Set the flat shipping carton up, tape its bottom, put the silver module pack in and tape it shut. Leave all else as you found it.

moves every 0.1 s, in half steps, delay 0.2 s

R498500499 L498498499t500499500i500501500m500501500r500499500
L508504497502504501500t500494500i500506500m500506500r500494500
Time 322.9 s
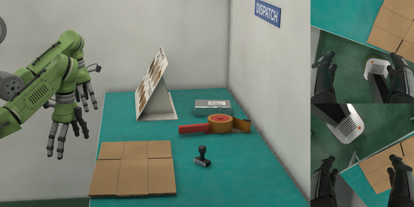C519 R427648586497600508543494590126t518426647i518574647m482574647r482426647e378614531 L428648686515599502536497407126t518574647i518426647m482426647r482574647e367613635

L525512499505512504500t500488500i500512500m500512500r500488500
Re500498500 L546522498506524510500t500489500i500512500m500512500r500488500e537516520
L567530495509538513500t500491500i500511500m500511500r500489500
L575536492509546513500t500494500i500511500m500511500r500489500
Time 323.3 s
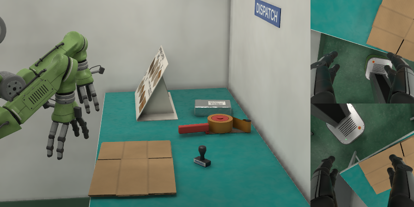C519 R427648586497600508543494590126t518426647i518574647m482574647r482426647e378614531 L433650686511599503527500404110t518563647i518437647m482437647r482563647e371615638

L570534490509550513500t500495500i500511500m500511500r500489500
L554530489505546512500t500495500i500511500m500511500r500489500
L540522486505542509500t500493500i500511500m500511500r500489500
L532518485503546508500t500492500i500511500m500511500r500489500
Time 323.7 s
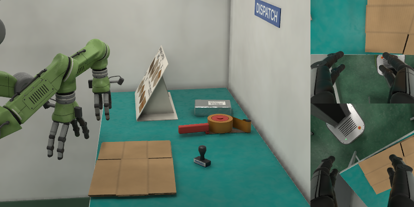C519 R427648586497600508543494590126t518426647i518574647m482574647r482426647e378614531 L448658685501600506492506401089t518555647i518450647m482450647r482550647e383617642

L528520480500554509500t500491500i500511500m500511500r500489500
L521518479497560510500t500491500i500505500m500505500r500495500
L515514478496568509500t500491500i500504500m500504500r500496500
L508506479495572506500t500492500
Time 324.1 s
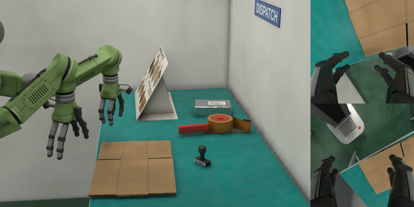C519 R427648586497600508543494590126t518426647i518574647m482574647r482426647e378613531 L454663681496600507448504415065t518543647i518462647m482462647r482538647e389618643

L502500483493572501500t500497499i500508499m500508499r500492499
L495496487492570498500t500488497i500521495m500521495r500479495
L492492494490568497500t500497499i500504499m500504499r500497499
L496488500493556496500t500500501i500493501m500493501r500507501
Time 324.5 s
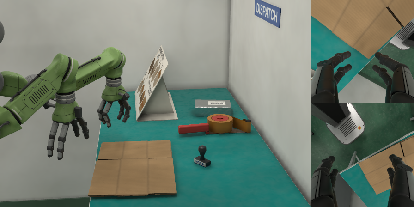C519 R427648586497600508543494590126t518426647i518574647m482574647r482426647e378613531 L455664678497600504415500448048t518535646i518471646m482471646r482529646e390620642

L498490504495540496500
L499494502496522498500
L498498499498508499500
hold
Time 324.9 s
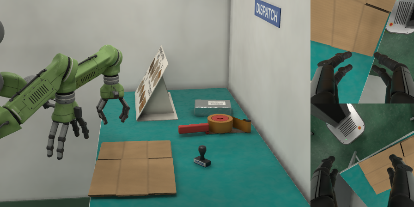C519 R427648586497600508543494590126t518426647i518574647m482574647r482426647e378613531 L455662678500600500403500477054t518535647i518465646m482465646r482535646e389620643

hold
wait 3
L497496496
hold
hold
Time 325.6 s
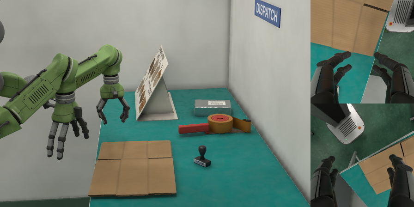C519 R427648586497600508543494590126t518426647i518574647m482574647r482426647e378613531 L455662678500600500403500478055t518536647i518465647m482465647r482535647e389620643

hold
B499503498
B496512494
B493523488
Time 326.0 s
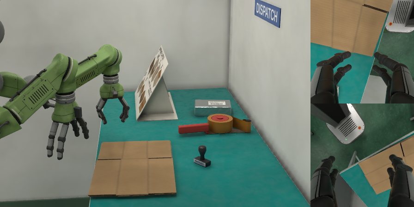C519 R427648586497600508543494590126t518426647i518574647m482574647r482426647e377613531 L455662677500600500403500478055t518536647i518465647m482465647r482535647e389620643

B490534482
B488544478
B486552474
R498498504 B484556471
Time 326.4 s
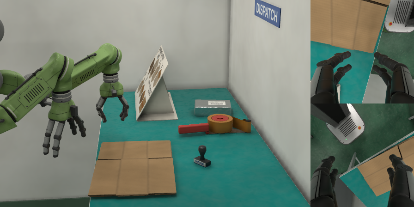C519 R421648595497600508548494588126t518426647i518574647m482574647r482426647e369613542 L453661684500600500402500483055t518536647i518465647m482465647r482535647e385620654

B484558470
B484558470
B485555471
B486550474
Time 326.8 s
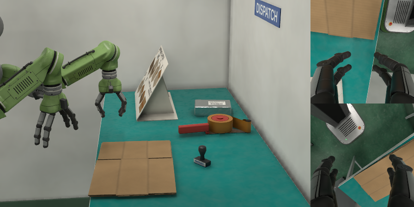C519 R411648612498600508555494583126t518426647i518574647m482574647r482426647e355613564 L451662699500600500400500491055t518536647i518465647m482465646r482535647e381620673

B488543478
B490533483
B494522488
B497511494
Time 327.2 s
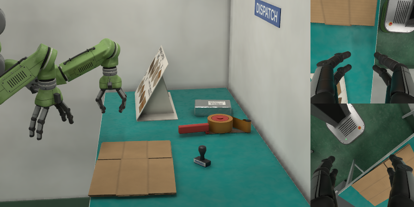C519 R405648626499600508561494579126t518426647i518574647m482574647r482426647e345613581 L451662710500600500400500498055t518536647i518465647m482465647r482535647e380620688

hold
hold
hold
hold
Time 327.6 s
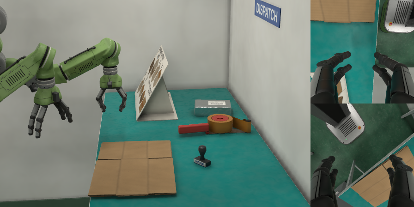C519 R404648627499600509562494579126t518426647i518574647m482574647r482426647e344613583 L451662710500600500400500499055t518536647i518465646m482465646r482535647e379620690

hold
hold
hold
hold
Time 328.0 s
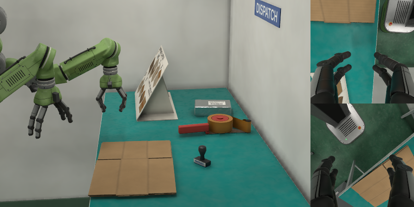C519 R404648627499600508562494579126t518426647i518574647m482574647r482426647e344613583 L451662710500600500400500499055t518536647i518465647m482465647r482535647e379620691

hold
E489495
E467484
E445473
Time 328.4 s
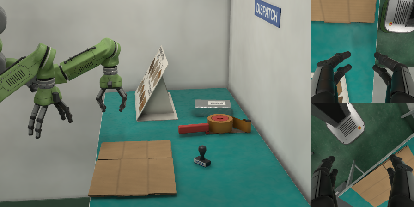C519 R404648627499600508562494579126t518426647i518574647m482574647r482426647e344613584 L451662710500600500400500499055t518536647i518465647m482465647r482535647e379620691

E439470
E455478
hold
hold
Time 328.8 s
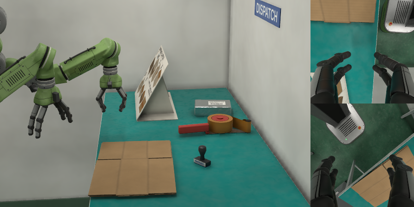C519 R404648627499600508562494579126t518426647i518574647m482574647r482426647e344613584 L451662710500600500400500499055t518536647i518465646m482465647r482535647e379620691

hold
hold
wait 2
R514504486500506500500t500502500i500498500m500498500r500502500 L504502496
R531512469500512500500t500508500i500492500m500492500r500508500 L510506492
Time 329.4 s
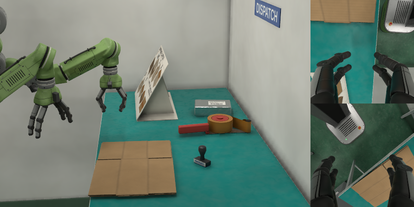C519 R404648627499600508562494579126t518426647i518574647m482574647r482426647e344613584 L451662710500600500400500499055t518536647i518465647m482465647r482535647e379620691

R555522448500520502500t500512500i500488500m500488500r500512500 L518510487
R574530432498526502500t500511500i500489500m500489500r500511500e538524511 L524514483e510500500
R586534424498530500500t500508499i500489499m500489499r500511499 L527516481
R590534419498532500500t500505500i500489500m500489500r500511500e552510505 L529518479
